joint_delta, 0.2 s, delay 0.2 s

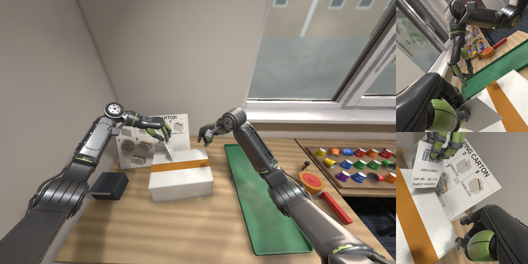R joints 49 17 -30 95 41 -89 2, 563 -84 230, 3 2 -100, 80 59 3, 7, tips 17 50 122, 20 95 127, 4 49 125, -13 62 122, -28 65 110. L joints 61 23 -30 65 96 -87 -60, 572 103 270, 2 -38 -93, -6 92 -38, 0, tips 16 -42 123, 22 -52 125, 4 -54 125, -12 -50 120, -27 -50 110. Torso joints 462. Base. Head -5 38. Camera 111 -7 664, 79 -6 -62, -8 -100 0

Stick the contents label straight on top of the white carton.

R500500500502500499501504t498493502i501502498m500501501r500503500l501503499 L499500500502500500501500t503488495i498512495m501505498r500500500l500499500 B500501500 E500500
